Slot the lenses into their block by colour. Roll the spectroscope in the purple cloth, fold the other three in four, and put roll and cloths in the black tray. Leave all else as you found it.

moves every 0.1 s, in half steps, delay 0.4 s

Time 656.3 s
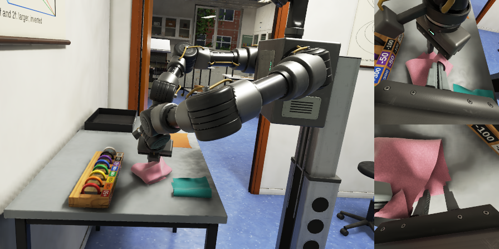C515 R478614520500600500423500563032e497509567 L480597504498565576600502501001e516531403

R502506501500500500500
hold
R502506501500500500496
hold
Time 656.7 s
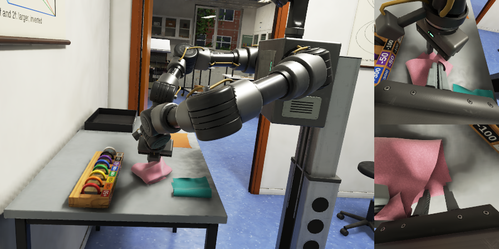C515 R478615520500600500423500563032e497510567 L480597504498565576600502501001e516531403

R502504501
R499504502500500500497
R499506502500500500490
hold
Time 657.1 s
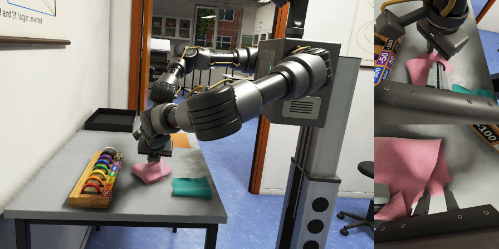C515 R478615520499600500423500563032e497510567 L480597504498565576600502501001e516531403

R502504501501500498504
hold
hold
R501506503
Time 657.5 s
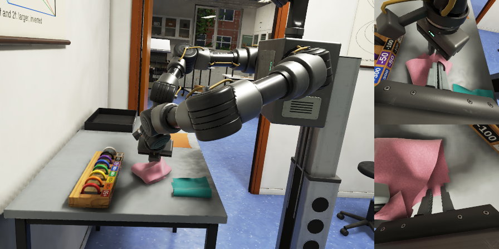C515 R478615520499600499423500563019e497510568 L480597504498565576600502501001e516531403

R499506502500500500496
hold
hold
hold
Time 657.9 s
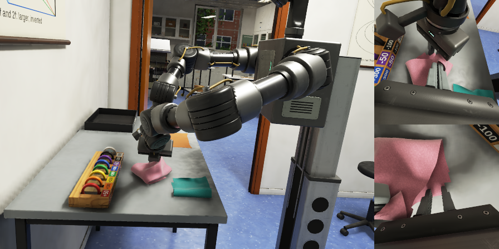C515 R478615520500600500423500563022e497510567 L480597504498565576600502501001e516531403

R502504501502500501495
hold
R502506501501500498497
hold
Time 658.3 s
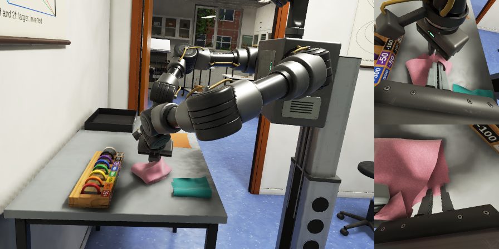C515 R477615520500600499423500563019e497510568 L480597504498565576600502501001e516531403

R501506503500500500494
R501504503500500500494
R499506502500500500495
hold
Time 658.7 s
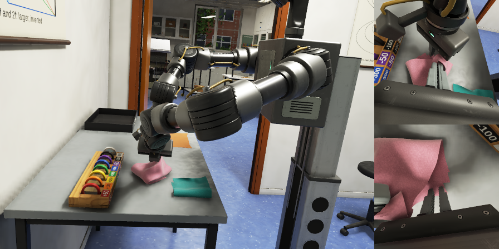C515 R478615520500600500423500563012e497510567 L480597504498565576600502501001e516531403

hold
R500504500
hold
R502506501
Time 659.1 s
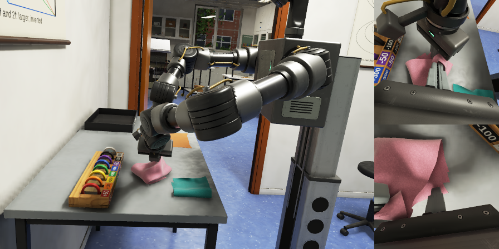C515 R478615520499600500423500563000e497510568 L480597504498565576600502501001e516531403

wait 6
R499500502
R500498504501502498500
R499492506501504498500
R499486506500506500500
R499482506500506500500
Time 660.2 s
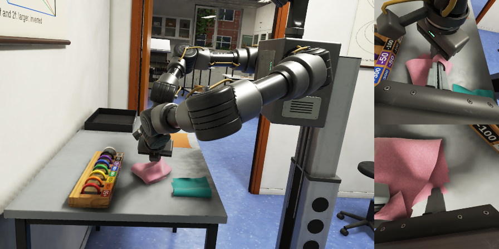C515 R478615520499600500423499563000e497510568 L480597504498565576600502501001e516531403

R499482506501506498500
R499482508501506498500
R499484508500506500500
R499488506500504500500
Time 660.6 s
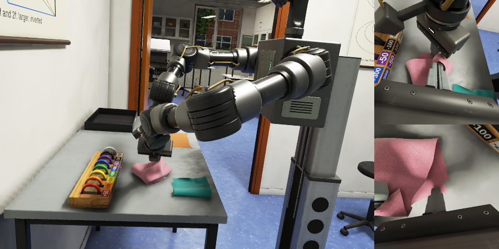C515 R477614521500600500424500565000e497509569 L480597504498565576600502501001e516531403

R500492504
hold
R500498500
hold
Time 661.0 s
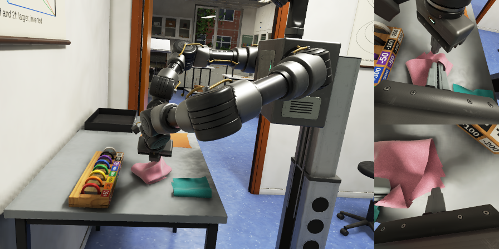C515 R477610523500600500427500569000e496506571 L480597504498565576600502501001e516531403

L500500500
R500500500500500500523
R503502497500498500500
R506504492500492500540
R507506490500490500540
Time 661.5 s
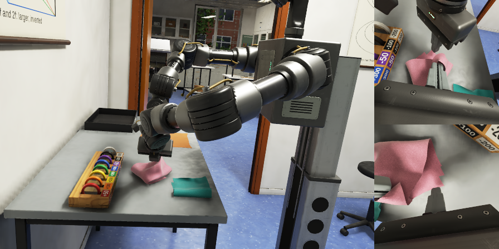C515 R477609523501600500428500569000e496506571 L480597504498565576600502501001e516531403

R507508490499490502533
R507514490499490502500
R506516492500490500500
R502516494
R501516498500498500500
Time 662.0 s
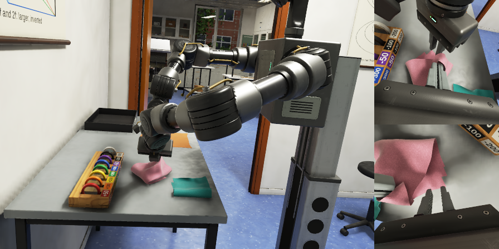C515 R478609522501600500425500566027e496506570 L480597504498565576600502501001e516531403

R500510500
hold
R500500500
hold
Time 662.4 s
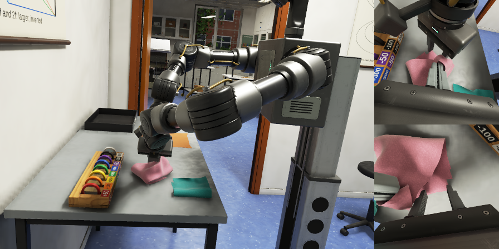C515 R479613520500600500421500561046e497508568 L480597504498565576600502501001e516531403

hold
R500506500
R500510500
R502510501
R502508501
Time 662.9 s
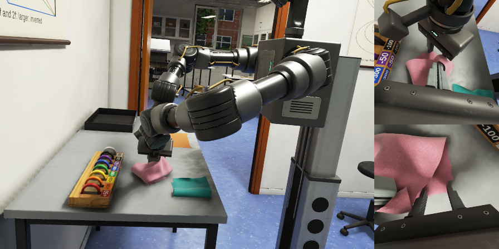C515 R479614520500600500421500561046e497509567 L480597504498565576600502501001e516531403

hold
R502506501
hold
hold
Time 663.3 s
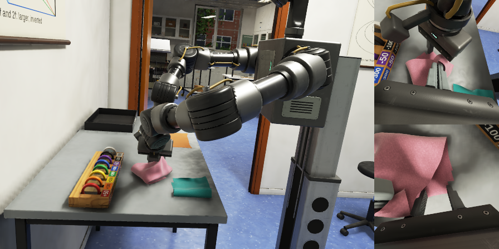C515 R479615520500600500421500561046e497510567 L480597504498565576600502501001e516531403

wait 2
R502506501499500497500
R502506501499500497496
hold
R502506501500498500495
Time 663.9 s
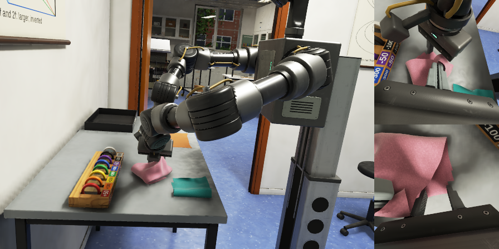C515 R479615520500600500421500561046e497510567 L480597504498565576600502501001e516531403

hold
R502506501501500498496
hold
R502506501501500498497
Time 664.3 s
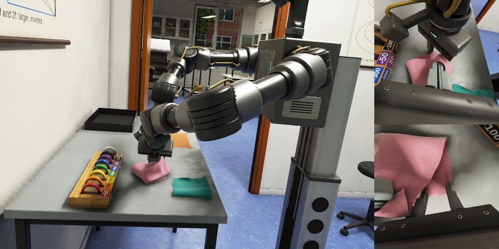C515 R479615520500600499421500561041e497510568 L480597504498565576600502501001e516531403

hold
R502506501498500499497
hold
R502506501501500498500
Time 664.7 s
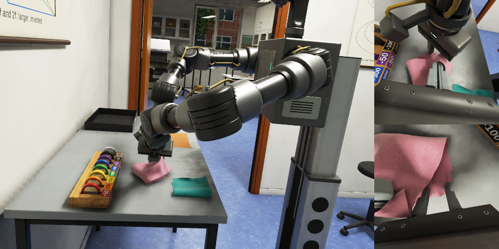C515 R479615520500600500421500561035e497510567 L480597504498565576600502501001e516531403

hold
R502506501501500498496
hold
hold
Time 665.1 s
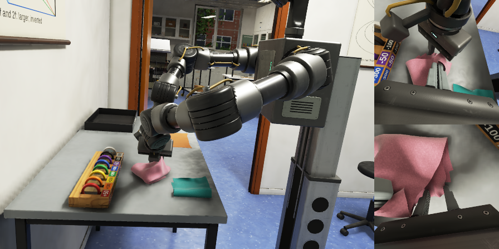C515 R479615520500600499421501561032e497510568 L480597504498565576600502501001e516531403

hold
R502506501500500500495
hold
hold
hold
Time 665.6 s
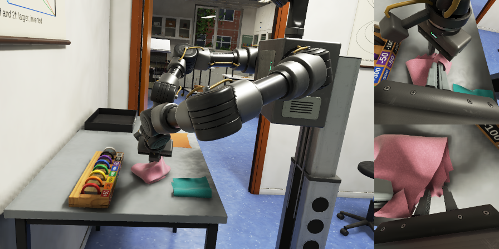C515 R479615520500600500421500561028e497510567 L480597504498565576600502501001e516531403

R502508501501500498495
hold
R502506501
hold
R502506501498500499495
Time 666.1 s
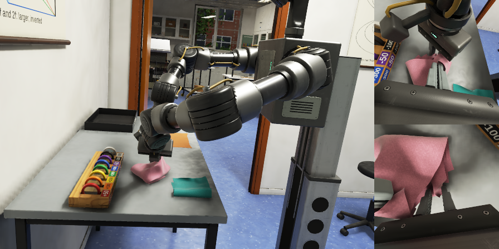C515 R479615520500600500421500561023e497510568 L480597504498565576600502501001e516531403

hold
hold
hold
R502506501501500498493
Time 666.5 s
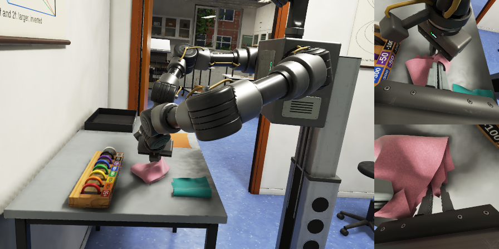C515 R479615520500600500421500561014e497510567 L480597504498565576600502501001e516531403

R502508501501500498493
hold
R503506499
hold
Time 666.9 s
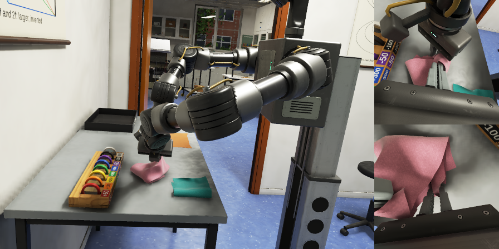C515 R479615520500600499421501561008e497510568 L480597504498565576600502501001e516531403

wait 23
R502508501
hold
R503506499
hold
hold
hold
hold
hold
hold
hold
hold
hold
R502508501
hold
R503506499
hold
hold
hold
hold
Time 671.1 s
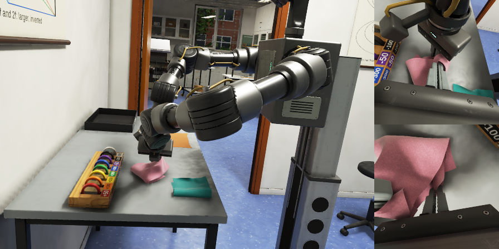C515 R479615520500600499421501561006e497510568 L480597504498565576600502501001e516531403

hold
hold
hold
hold
R502508501
hold
R502506501
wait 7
R500500500500500500500
hold
R500502500500500500495
hold
hold
R500500500500500500511
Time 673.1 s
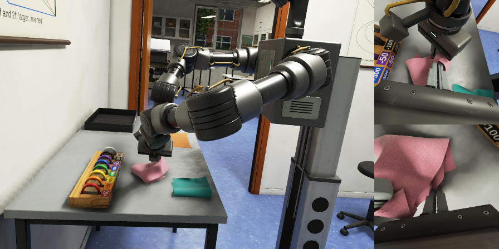C515 R479615520500600499421501561005e497510568 L480597504498565576600502501001e516531403

hold
hold
hold
R500500500500500500493
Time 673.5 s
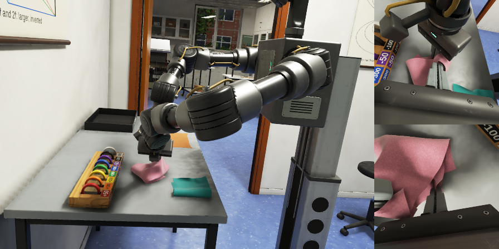C515 R479615520500600499421501561002e497510568 L480597504498565576600502501001e516531403

R500500500500500500493
R500502500500500500493
hold
R502500501500500500495
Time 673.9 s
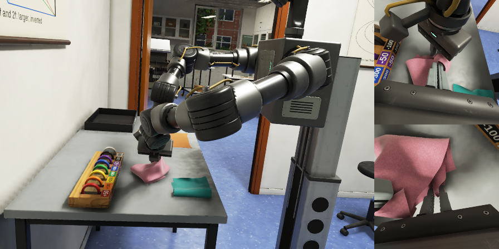C515 R479615520500600499421501561013e497510568 L480597504498565576600502501001e516531403

hold
hold
hold
hold
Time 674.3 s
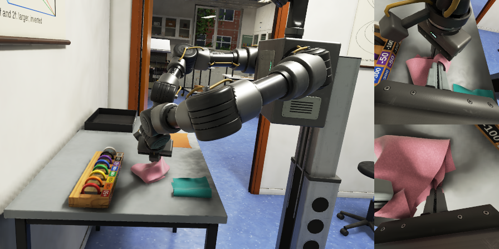C515 R479615520500600499421501561003e497510568 L480597504498565576600502501001e516531403

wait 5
R499492508500504500500 L500498500
R498484514501510498500 L500496500
R497478518501512498500 L500494500
R497476518502512501500 L500494500
R496474520502514501500 L500494500501500503500
R496474520500514500500 L500492500499500502500
